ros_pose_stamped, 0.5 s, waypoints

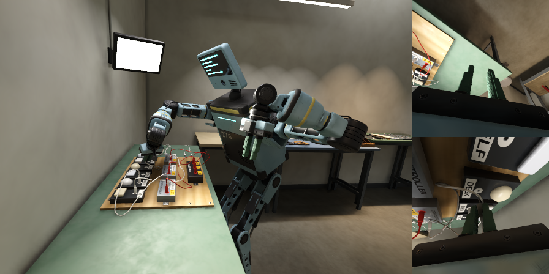R 567 -159 75, 7 -64 -77, 99 10 0, 11. L 367 418 244, 20 1 -98, -3 100 0, 27. Base. Camera 849 909 443, -51 -83 -21, -86 51 5
right_pose: {position: {x: 0.5667, y: -0.1585, z: 0.0748}, orientation: {x: 0.629, y: 0.698, z: -0.228, w: 0.255}}
right_gripper: {position: 0.0107}
left_pose: {position: {x: 0.3673, y: 0.4184, z: 0.2437}, orientation: {x: -0.013, y: 0.995, z: 0.002, w: 0.103}}
left_gripper: {position: 0.0266}
base: {forward: 0.0000, left: 0.0000, turn_left: 0.000}

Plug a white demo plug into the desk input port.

right_pose: {position: {x: 0.5680, y: -0.1570, z: 0.0620}, orientation: {x: 0.629, y: 0.698, z: -0.228, w: 0.255}}
right_gripper: {position: 0.0000}
left_pose: {position: {x: 0.3673, y: 0.4185, z: 0.2436}, orientation: {x: -0.013, y: 0.995, z: 0.002, w: 0.103}}
